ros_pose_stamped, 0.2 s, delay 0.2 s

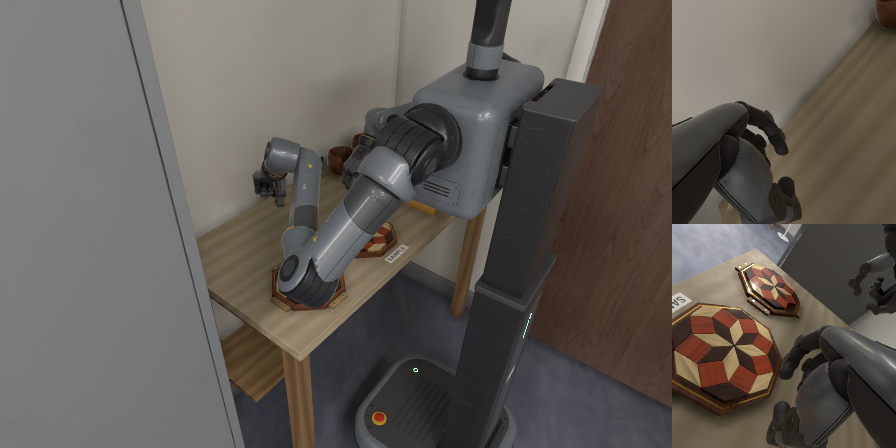R 408 -112 93, 0 0 -100, 9 100 0, 13, tips 17 26 108, 26 67 109, 6 44 75, -13 40 67. L 508 146 156, 0 0 -100, -94 34 0, 13, tips 17 -26 108, 26 -67 109, 6 -44 74, -13 -40 67. Base. Camera -288 886 868, 50 -63 -59, -79 -61 -1
right_pose: {position: {x: 0.4080, y: -0.1115, z: 0.0934}, orientation: {x: -0.044, y: -0.999, z: -0.002, w: 0.000}}
right_gripper: {position: 0.0129}
right_thumb: {thumb_x: 0.0170, thumb_y: 0.0258, thumb_z: 0.1080}
right_index: {index_x: 0.0257, index_y: 0.0665, index_z: 0.1090}
right_middle: {middle_x: 0.0056, middle_y: 0.0439, middle_z: 0.0748}
right_ring: {ring_x: -0.0131, ring_y: 0.0398, ring_z: 0.0669}
left_pose: {position: {x: 0.5075, y: 0.1459, z: 0.1559}, orientation: {x: -0.574, y: 0.819, z: 0.000, w: 0.002}}
left_gripper: {position: 0.0129}
left_thumb: {thumb_x: 0.0173, thumb_y: -0.0260, thumb_z: 0.1077}
left_index: {index_x: 0.0258, index_y: -0.0670, index_z: 0.1092}
left_middle: {middle_x: 0.0056, middle_y: -0.0438, middle_z: 0.0745}
left_ring: {ring_x: -0.0131, ring_y: -0.0400, ring_z: 0.0666}
base: {forward: 0.0000, left: 0.0000, turn_left: 0.000}

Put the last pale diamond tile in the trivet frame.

right_pose: {position: {x: 0.4082, y: -0.1096, z: 0.0933}, orientation: {x: -0.039, y: -0.999, z: -0.003, w: 0.001}}
right_gripper: {position: 0.0128}
right_thumb: {thumb_x: 0.0169, thumb_y: 0.0260, thumb_z: 0.1080}
right_index: {index_x: 0.0254, index_y: 0.0660, index_z: 0.1090}
right_middle: {middle_x: 0.0056, middle_y: 0.0439, middle_z: 0.0749}
right_ring: {ring_x: -0.0133, ring_y: 0.0398, ring_z: 0.0662}
left_pose: {position: {x: 0.5072, y: 0.1479, z: 0.1556}, orientation: {x: -0.574, y: 0.819, z: 0.000, w: 0.002}}
left_gripper: {position: 0.0130}
left_thumb: {thumb_x: 0.0172, thumb_y: -0.0261, thumb_z: 0.1077}
left_index: {index_x: 0.0253, index_y: -0.0671, index_z: 0.1092}
left_middle: {middle_x: 0.0056, middle_y: -0.0438, middle_z: 0.0746}
left_ring: {ring_x: -0.0131, ring_y: -0.0400, ring_z: 0.0667}
base: {forward: 0.0015, left: 0.0000, turn_left: -0.030}
